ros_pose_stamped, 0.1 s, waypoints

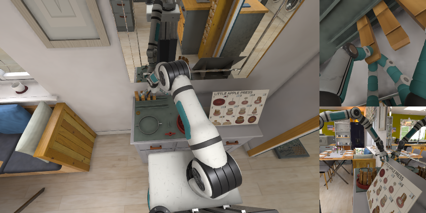R 760 162 134, 37 -1 -93, 93 -2 37, 9, tips 0 -12 146, 112 -36 130, 7 10 146, -7 10 146, -109 -35 133. Base. Camera 15 182 1017, 55 -5 -83, -9 -100 0
pose: {position: {x: 0.7603, y: 0.1616, z: 0.1342}, orientation: {x: 0.702, y: 0.687, z: 0.131, w: 0.138}}
gripper: {position: 0.0088}
thumb: {thumb_x: 0.0000, thumb_y: -0.0123, thumb_z: 0.1463}
index: {index_x: 0.1117, index_y: -0.0362, index_z: 0.1298}
middle: {middle_x: 0.0069, middle_y: 0.0103, middle_z: 0.1464}
ring: {ring_x: -0.0071, ring_y: 0.0102, ring_z: 0.1464}
little: {little_x: -0.1091, little_y: -0.0354, little_z: 0.1327}
base: {forward: 0.0000, left: 0.0000, turn_left: 0.000}

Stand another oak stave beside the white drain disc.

pose: {position: {x: 0.7605, y: 0.1618, z: 0.1495}, orientation: {x: 0.698, y: 0.690, z: 0.133, w: 0.138}}
gripper: {position: 0.0101}
thumb: {thumb_x: 0.0000, thumb_y: 0.0152, thumb_z: 0.1256}
index: {index_x: 0.1019, index_y: -0.0330, index_z: 0.1379}
middle: {middle_x: -0.0070, middle_y: -0.0101, middle_z: 0.1290}
ring: {ring_x: 0.0076, ring_y: -0.0104, ring_z: 0.1288}
little: {little_x: -0.1006, little_y: -0.0327, little_z: 0.1398}
base: {forward: -0.0001, left: 0.0003, turn_left: 0.000}
